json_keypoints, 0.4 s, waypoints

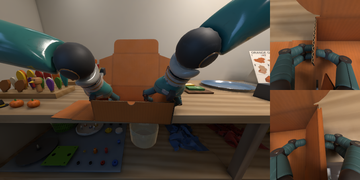R 539 -94 921, 63 10 -77, -6 -98 -18, 44, tips 0 -31 130, 12 30 130, -12 30 131. L 563 120 915, 71 0 -70, -8 -99 -8, 0, tips 0 9 127, 12 -7 129, -12 -6 130. Base. Head 0 17. Camera 201 0 1078, 96 0 -30, 0 -100 0
{"right": {"points": [463.1, -106.4, 1013.3, 540.8, -62.5, 926.9, 537.1, -125.5, 915.5], "thumb": [0.0, -31.3, 130.2], "index": [11.5, 29.6, 130.4], "middle": [-11.5, 30.2, 130.6]}, "left": {"points": [477.8, 120.1, 998.7, 562.7, 109.6, 914.0, 564.3, 129.5, 915.5], "thumb": [0.0, 8.9, 127.4], "index": [11.5, -7.3, 129.5], "middle": [-11.5, -6.4, 130.4]}, "base": [0.0, 0.0, 0.000], "head": [-0.002, 0.300]}

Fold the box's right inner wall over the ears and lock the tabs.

{"right": {"points": [463.2, -106.2, 1012.2, 540.7, -63.3, 925.6, 537.1, -124.4, 914.4], "thumb": [0.0, -31.2, 130.0], "index": [11.5, 29.6, 130.6], "middle": [-11.5, 27.3, 129.7]}, "left": {"points": [477.8, 119.5, 997.6, 562.2, 104.9, 912.3, 564.6, 134.0, 914.7], "thumb": [0.0, 14.9, 128.0], "index": [11.5, -13.2, 130.0], "middle": [-11.5, -13.1, 130.7]}, "base": [0.0, -0.1, 0.000], "head": [0.001, 0.301]}
